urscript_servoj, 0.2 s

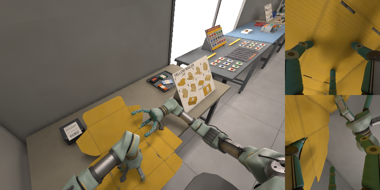R joints 40 26 -19 82 -90 86 64, 565 -84 134, 10 99 -4, -45 8 89, 134, tips 0 -77 146, 64 37 147, -64 37 147. L joints 82 21 -86 106 -135 113 108, 451 45 16, 1 0 -100, 49 87 0, 110, tips 0 63 147, 57 -30 146, -54 -30 146. Torso joints 266. Base. Camera 194 145 703, 63 -45 -64, -62 -78 -6
servoj([0.7050, 0.4535, -0.3364, 1.4314, -1.5758, 1.4926, 1.1112]) # right
rq_move(15) # right
set_thumb([0.000, -0.077, 0.146]) # right
set_index([0.064, 0.037, 0.147]) # right
set_middle([-0.064, 0.037, 0.147]) # right
servoj([1.4319, 0.3690, -1.5081, 1.8498, -2.3512, 1.9683, 1.8834]) # left
rq_move(58) # left
set_thumb([0.000, 0.063, 0.147]) # left
set_index([0.057, -0.030, 0.146]) # left
set_middle([-0.054, -0.030, 0.146]) # left
set_torso([0.266])
set_base([0.000, 0.000, 0.0000])

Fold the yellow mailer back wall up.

servoj([0.6690, 0.4844, -0.3322, 1.5142, -1.5388, 1.5338, 0.9125]) # right
rq_move(43) # right
set_thumb([0.000, -0.068, 0.148]) # right
set_index([0.065, 0.037, 0.147]) # right
servoj([1.4190, 0.3643, -1.5213, 1.8341, -2.3543, 1.9613, 1.8755]) # left
rq_move(60) # left
set_index([0.054, -0.031, 0.147]) # left
set_middle([-0.054, -0.031, 0.147]) # left
set_base([0.000, 0.000, -0.0004])
